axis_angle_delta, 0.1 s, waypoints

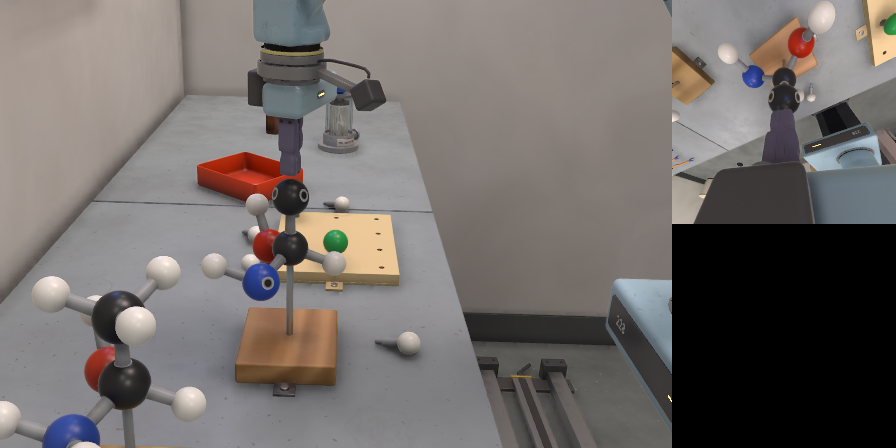R 605 50 234, 0 0 -100, -35 -94 0, 0. Base. Camera 554 819 475, 0 -93 -37, -100 -1 3

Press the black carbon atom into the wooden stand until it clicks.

position: 0.2 0.6 0.0; gripper: 4.0
base: 0.0 0.0 0.0
